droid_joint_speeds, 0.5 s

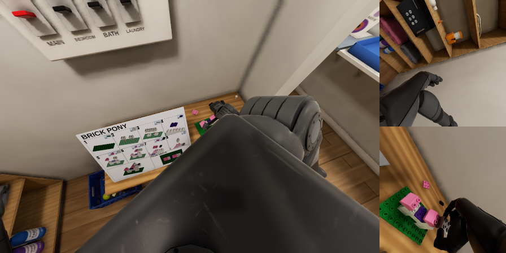R joints -40 21 18 133 -5 -68 17, 208 -438 828, -14 -37 -92, 95 -32 -2, 16, tips 18 25 107, 17 67 108, 7 45 62, -10 42 56, -22 41 51. L joints 11 37 -9 122 -16 -62 163, 533 356 1128, 97 -21 14, -25 -88 40, 96, tips 15 12 123, 21 -106 124, 4 -106 125, -13 -107 122, -28 -104 102. Torso joints 364. Base. Head -44 62. Camera 37 -45 1437, 34 -33 -88, -69 -72 0

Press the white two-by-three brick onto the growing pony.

[0.01, -0.03, -0.03, -0.05, -0.05, 0.05, 0.01, 0.99, 0.000, 0.000, 0.000, 0.000, 0.000, 0.000, 0.000, 0.000, 0.000, 0.000, 0.000, 0.000, 0.000, 0.000, 0.000, 0.00, 0.00, 0.00, 0.00, 0.00, 0.00, 0.00, 0.00, 0.000, 0.000, 0.000, 0.000, 0.000, 0.000, 0.000, 0.000, 0.000, 0.000, 0.000, 0.000, 0.000, 0.000, 0.000, 0.000, 0.000, 0.000, 0.000, 0.00, 0.00]
